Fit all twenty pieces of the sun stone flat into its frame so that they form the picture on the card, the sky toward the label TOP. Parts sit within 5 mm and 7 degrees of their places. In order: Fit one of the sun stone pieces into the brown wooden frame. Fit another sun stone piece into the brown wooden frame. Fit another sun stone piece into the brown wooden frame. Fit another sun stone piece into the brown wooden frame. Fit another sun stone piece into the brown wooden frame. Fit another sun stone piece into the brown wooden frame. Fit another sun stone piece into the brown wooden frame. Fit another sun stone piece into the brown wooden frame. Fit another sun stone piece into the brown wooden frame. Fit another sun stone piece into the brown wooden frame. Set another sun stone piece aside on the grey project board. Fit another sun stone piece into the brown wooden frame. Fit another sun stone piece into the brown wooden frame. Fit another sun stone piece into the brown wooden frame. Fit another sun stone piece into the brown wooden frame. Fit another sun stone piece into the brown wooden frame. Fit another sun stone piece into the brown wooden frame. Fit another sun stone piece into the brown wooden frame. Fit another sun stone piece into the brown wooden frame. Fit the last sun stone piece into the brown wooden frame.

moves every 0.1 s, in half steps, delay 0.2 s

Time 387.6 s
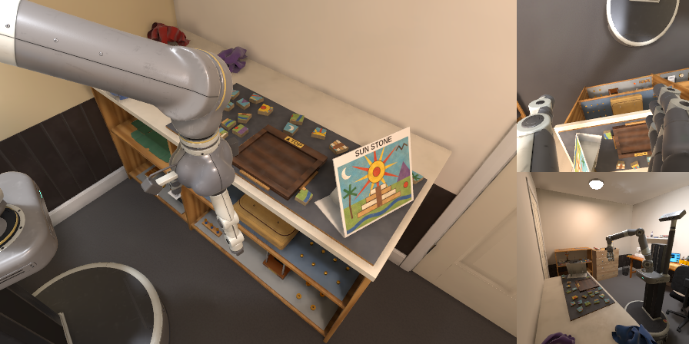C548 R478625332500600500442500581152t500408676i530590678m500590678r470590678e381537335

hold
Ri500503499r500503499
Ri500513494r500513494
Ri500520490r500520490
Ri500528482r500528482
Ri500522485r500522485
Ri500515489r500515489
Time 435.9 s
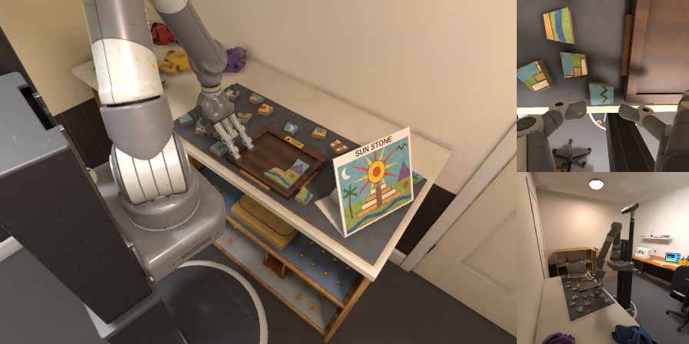C548 R470675438504600497574495433047t500464658i530623658m500534660r470625657e439523393

R500522500t500502500i500501499m500497500r500501500
Rt500503500i500502498m500495500
Rm500495500r500501499
R500500500t500506500m500495500
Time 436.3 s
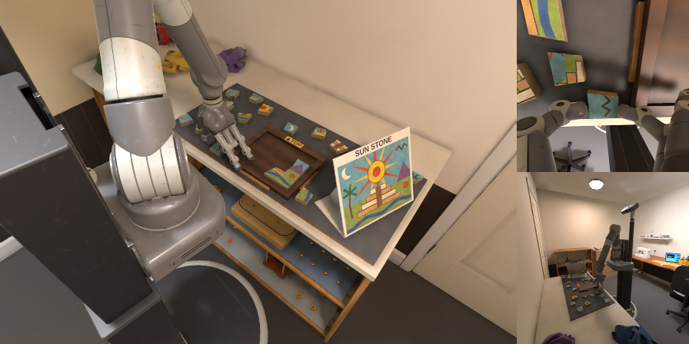C548 R470685438504600497574495433043t500465658i530621660m500531660r470624657e440529401

Rt500501500m500499500
Rt500502499i500502498m500496498r500499502
Rt500504498i500498502m500493497r500496504
Ri500494505r500493506
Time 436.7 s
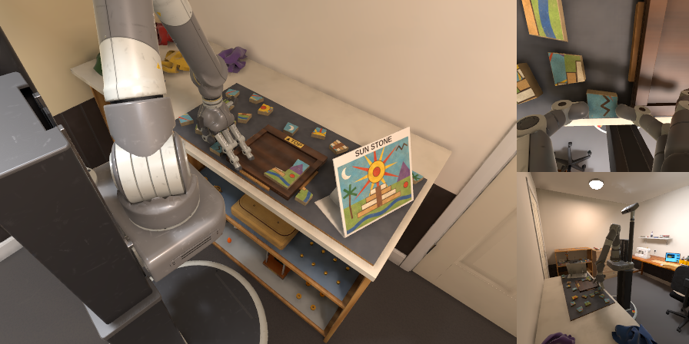C548 R470684438504600497574495433039t500467658i530621660m500529661r470624657e440528401

Ri500492506r500493506
R500494500i500491507r500492506
R500486500i500493505r500492506
R500474500i500493504r500492506
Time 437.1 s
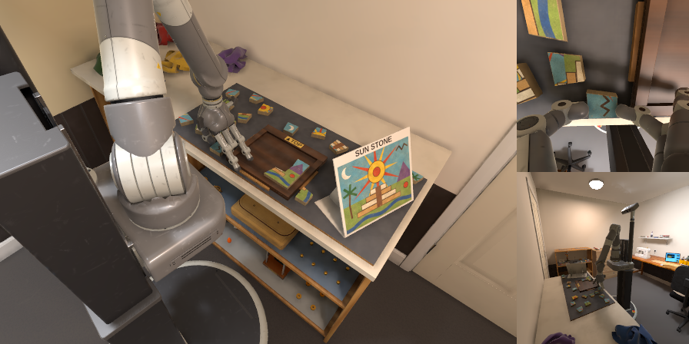C548 R470684438504600497574495433038t500467658i530613666m500529660r470617664e440528401

R506464498500496500500i500497502r500492505
R540454493500474500500i500496503r500492505
R578450486498452500500i500494503r500492505
R605464483498438500500i500497502r500492504
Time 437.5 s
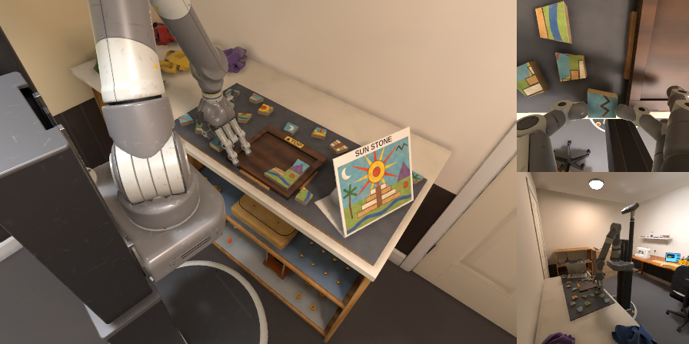C548 R471678438504600497577495436038t500467658i530608670m500529660r470608670e440525397

R613480481500432500500
R609490481500434500500i500498501
R605494481500436500500i500499500r500496502
R605498483500436500500
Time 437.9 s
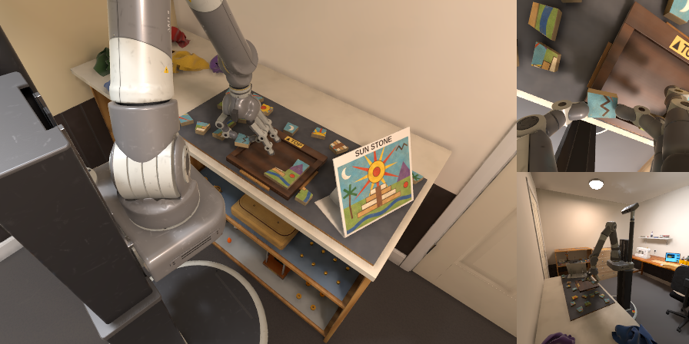C548 R494671434505600499598495479038t500467658i530605672m500529660r470599674e455520391

R605500483500436500500i500498501r500496502
R605502481500436500500i500496502
R603506483500438498500
R601510483500440498500
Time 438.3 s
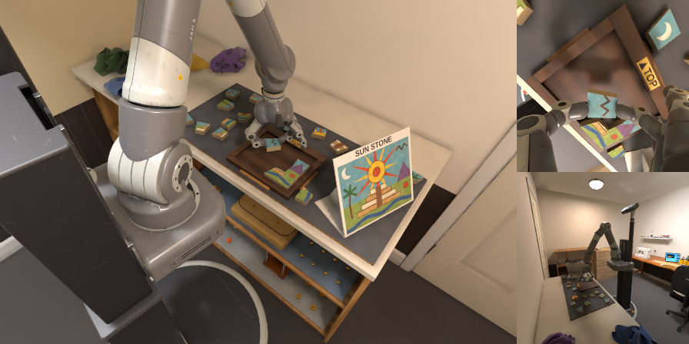C548 R517671430504600501596496529038t500467658i530602673m500529660r470595676e472521388

R596514485500442500500i500498501
R580518486502452500500
R552520489502468500500
R524516495500484498500
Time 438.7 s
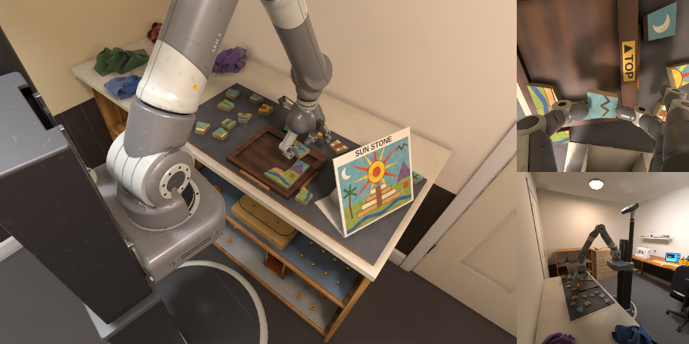C548 R541674425503600503570496571038t500467658i530599675m500529660r470595677e493526385

R508508500500494498500
hold
hold
R502498500
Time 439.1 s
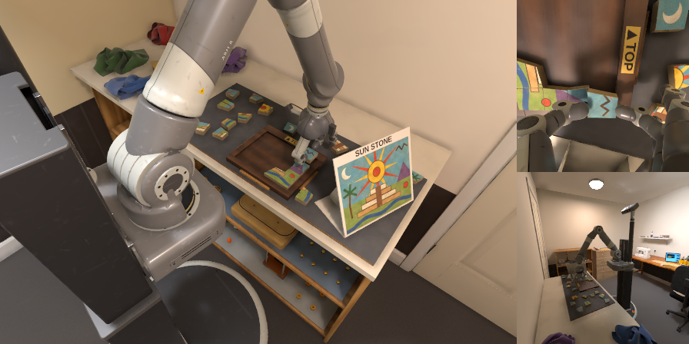C548 R544677425503600504564495577038t500467658i530598675m500529660r470595677e496528385

R502500500
R502506500
R500512500
R500512500
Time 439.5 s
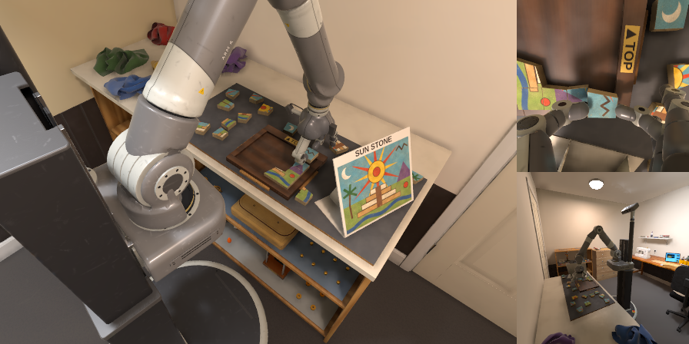C548 R545677425503600504564495576038t500467658i530598675m500529660r470595677e497529385

R500510498
R500510498
R500512500i500499500m500495499
R500508500t500501500m500498500
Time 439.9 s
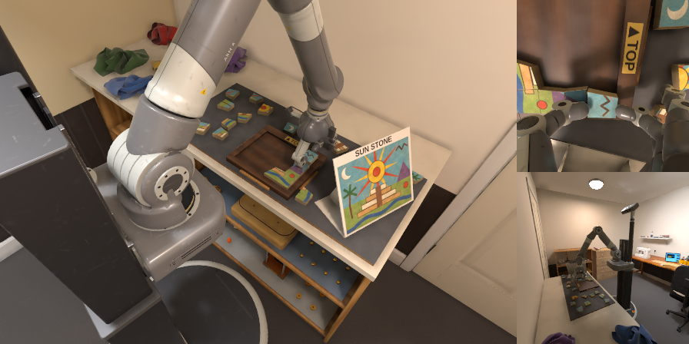C548 R545679425503600504564495576038t500467658i530598675m500529660r470595677e498530386

R500502498t500499500i500501500m500501500
R502498498502500498500t500497500i500501500m500502499
Rm500503500
Ri500510494m500503500r500512493
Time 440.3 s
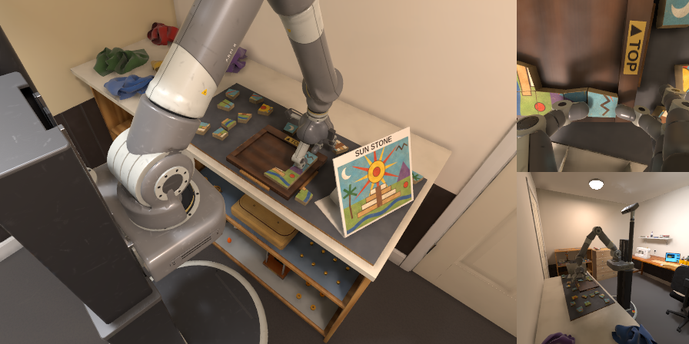C548 R545681425503600504564495576038t500467658i530598675m500529660r470595677e498531386

Rt500499500i500518488r500519490
Ri500520487r500520488
Ri500515489m500501500r500517488
Ri500510492r500507495
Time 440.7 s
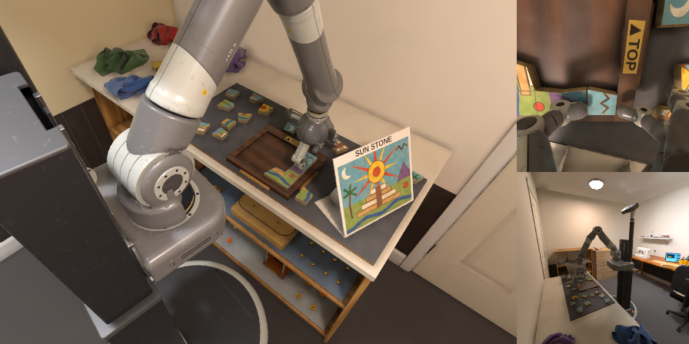C548 R545681425504600504564494576043t500465658i530610668m500532660r470609669e498530386

R498492500r500506495
R496482502498496502500t500502500i500506495m500499500r500509492
R482464515498480502500t500500501i500504496m500497499r500506495
R465450535500464500500t500501500i500504496m500499500r500505495
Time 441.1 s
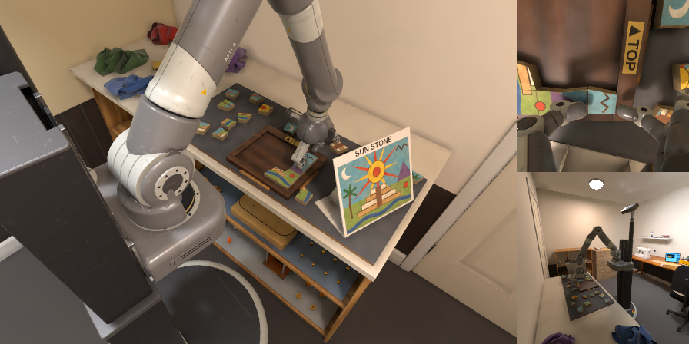C548 R545679425503600504564495577044t500465658i530620661m500532660r470620661e497529385

R449456549500448500500t500501500i500504496r500502498
R438474558500436500500i500503497
R436486564500432500500i500503497r500504496
R436490564500434500500i500503497
